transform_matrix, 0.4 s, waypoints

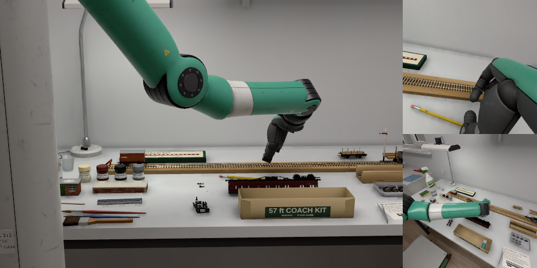R 617 -448 68, 20 29 -93, 95 -27 12, 9, tips 24 36 133, 26 77 135, 8 54 93. Camera -833 -239 480, 97 -2 -23, -2 -100 -1
matrix: 0.216 0.955 0.205 0.617 0.916 -0.271 0.295 -0.448 0.337 0.124 -0.933 0.068; gripper: 0.009; thumb: 0.024 0.036 0.133; index: 0.026 0.077 0.135; middle: 0.008 0.054 0.093

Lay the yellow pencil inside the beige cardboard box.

matrix: 0.263 0.961 0.086 0.615 0.928 -0.276 0.250 -0.450 0.264 0.014 -0.964 0.033; gripper: 0.004; thumb: 0.024 0.037 0.133; index: 0.026 0.076 0.135; middle: 0.008 0.054 0.092
